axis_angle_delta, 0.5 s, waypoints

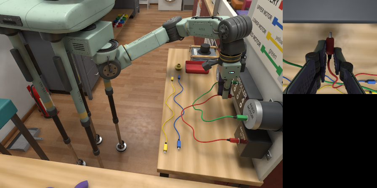R 758 -58 149, 14 3 -99, 20 -98 0, 12. Base. Camera 658 -647 598, -29 70 -65, 94 35 -4

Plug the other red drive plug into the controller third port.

position: 0.5 0.2 -0.2; rotation: 0.15 -0.92 -0.36 0.3; gripper: 0.0
base: 0.0 0.0 0.0
